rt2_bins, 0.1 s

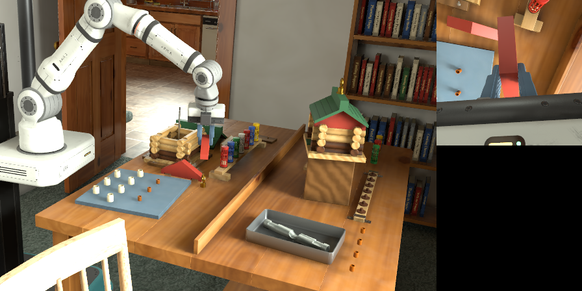R 642 -7 157, -3 20 -98, 97 22 2, 23. Base. Camera 1018 -1492 654, -21 93 -32, 97 24 6

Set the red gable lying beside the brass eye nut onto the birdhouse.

0 121 135 130 127 129 142 255 128 128 128
